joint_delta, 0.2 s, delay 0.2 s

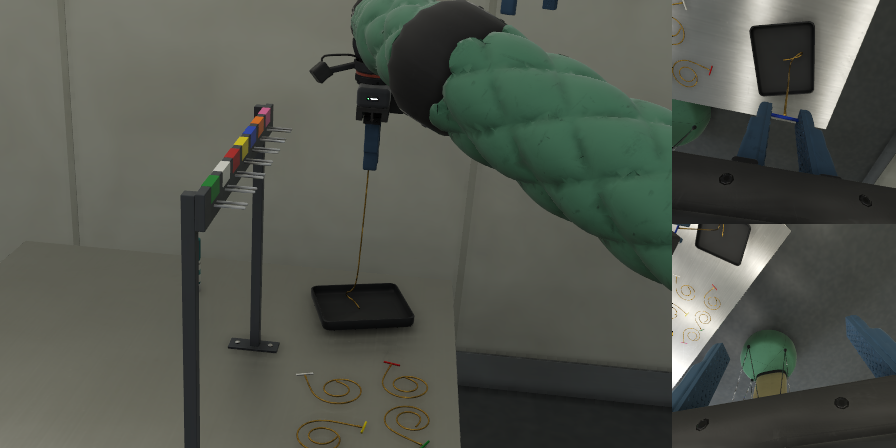R joints 132 44 -116 85 -62 98 -144, 820 -340 504, 0 0 -100, 0 -100 0, 110. L joints 107 -4 -112 48 -62 84 -97, 965 -174 263, 0 0 -100, 58 -81 0, 24. Torso joints 619. Camera 190 798 647, 61 -70 -37, -74 -67 5

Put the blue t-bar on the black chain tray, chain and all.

L458504488516474457511498
